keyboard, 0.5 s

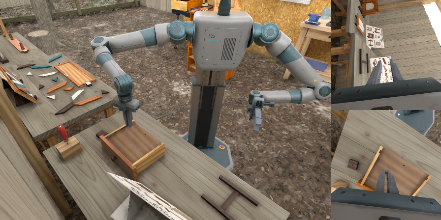R -198 767 848, -1 100 0, 91 0 -41, 8. L 445 697 752, -29 0 -96, 0 -100 0, 30. Base. Camera 911, 0 62 79, 100 0 0

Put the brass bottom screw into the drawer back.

R> d60 f31 s3 q19 x3 L> d1
